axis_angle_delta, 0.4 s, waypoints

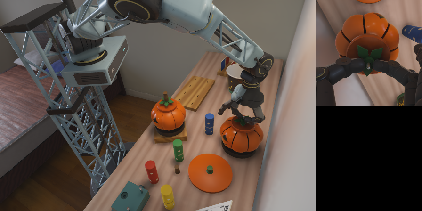R 726 -146 176, -1 2 -100, -69 72 2, 13, tips 0 -20 157, 30 95 176, 0 16 160, -30 94 176. Base. Camera 510 -794 818, -17 75 -64, 99 10 -14

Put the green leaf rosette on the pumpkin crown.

position: 0.0 0.0 0.0; gripper: 2.0; thumb: 0.0 -0.5 0.0; index: 0.0 0.0 0.0; middle: 0.0 0.4 0.1; ring: 0.0 0.0 0.0
base: 0.0 0.0 0.0
